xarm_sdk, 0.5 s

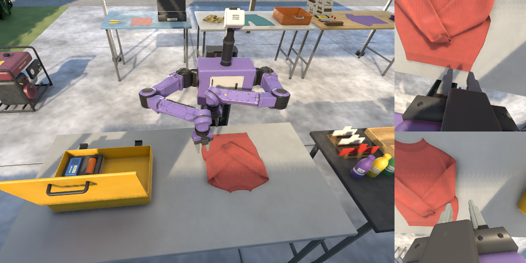R 504 -173 164, -2 5 -100, 20 -98 -5, 40. L 309 -94 148, 0 6 -100, 2 -100 -6, 35. Base. Camera 1225 -284 999, -71 8 -70, 8 100 3
right.set_servo_cartesian([503.9, -173.4, 164.0, -177.0, 0.4, 11.8])
right.set_gripper_position(360)
left.set_servo_cartesian([309.1, -94.0, 148.1, -176.3, 0.1, 1.4])
left.set_gripper_position(321)
base.move(0.0, 0.0, 0.0)

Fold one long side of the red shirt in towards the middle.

right.set_servo_cartesian([538.4, -131.9, 132.6, -175.8, 0.4, 1.5])
left.set_servo_cartesian([309.8, -132.4, 112.7, -175.1, -0.1, 1.4])
